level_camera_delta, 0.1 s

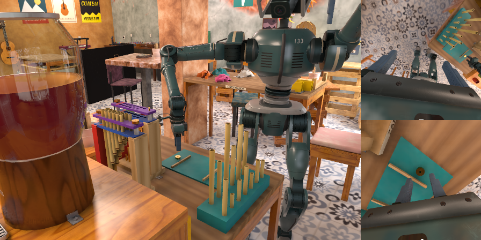R -25 540 1141, 0 100 1, -15 -1 99, 40. L 494 3 823, 0 100 0, -96 0 29, 110. Base. Camera 615, -1 34 94, 100 2 0

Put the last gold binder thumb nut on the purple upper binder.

R500503500 B500500500
